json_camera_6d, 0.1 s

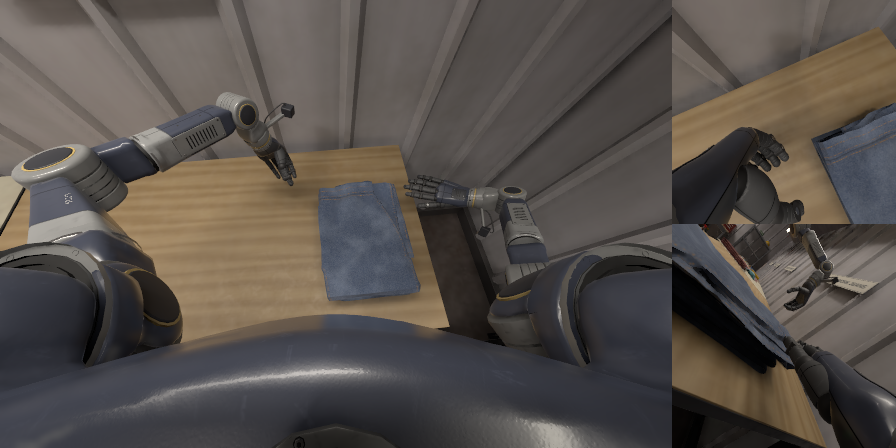R 311 -79 787, -40 3 91, -88 -30 -37, 30, tips 56 104 74, 27 144 97, 4 153 102, -18 145 97, -40 123 86. L -139 -142 692, 36 80 47, 9 47 -88, 52, tips 15 -13 124, 21 -80 125, 4 -81 125, -12 -81 122, -28 -83 109. Base. Head 0 66. Camera 1565, 0 -41 -91
{"right": {"position": [0.311, -0.079, 0.787], "rotation": [-0.265, 0.952, -0.152, -0.876, -0.303, -0.374], "gripper": 0.030, "thumb": [0.056, 0.104, 0.074], "index": [0.027, 0.144, 0.097], "middle": [0.004, 0.153, 0.102], "ring": [-0.018, 0.145, 0.097], "little": [-0.040, 0.123, 0.086]}, "left": {"position": [-0.139, -0.142, 0.692], "rotation": [0.928, -0.358, -0.102, 0.087, 0.474, -0.876], "gripper": 0.052, "thumb": [0.015, -0.013, 0.124], "index": [0.021, -0.080, 0.125], "middle": [0.004, -0.081, 0.125], "ring": [-0.012, -0.081, 0.122], "little": [-0.028, -0.083, 0.109]}, "base": [0.000, 0.000, 0.000], "head": [0.002, 1.150]}

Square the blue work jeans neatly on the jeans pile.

{"right": {"position": [0.312, -0.079, 0.787], "rotation": [-0.265, 0.952, -0.152, -0.877, -0.303, -0.374], "gripper": 0.029, "thumb": [0.055, 0.104, 0.074], "index": [0.027, 0.144, 0.097], "middle": [0.004, 0.153, 0.102], "ring": [-0.018, 0.145, 0.098], "little": [-0.040, 0.122, 0.085]}, "left": {"position": [-0.149, -0.126, 0.660], "rotation": [0.928, -0.357, -0.104, 0.087, 0.481, -0.873], "gripper": 0.052, "thumb": [0.015, -0.013, 0.124], "index": [0.021, -0.080, 0.125], "middle": [0.004, -0.080, 0.125], "ring": [-0.012, -0.081, 0.122], "little": [-0.028, -0.083, 0.109]}, "base": [0.000, 0.000, 0.000], "head": [0.001, 1.149]}
